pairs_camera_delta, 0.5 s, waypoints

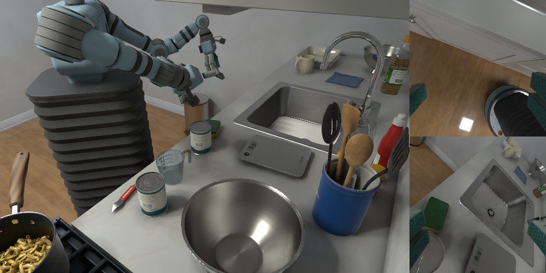R 5 -160 891, 50 2 87, 78 -45 -43, 120. L 54 -326 1345, 29 88 38, -24 45 -86, 120. Camera 596, -2 -83 -55

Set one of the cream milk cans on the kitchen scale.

R: position x=-23 y=+58 z=+11 rotation rx=+5.2 ry=+12.8 rz=+29.5 | L: position x=+0 y=+0 z=+0
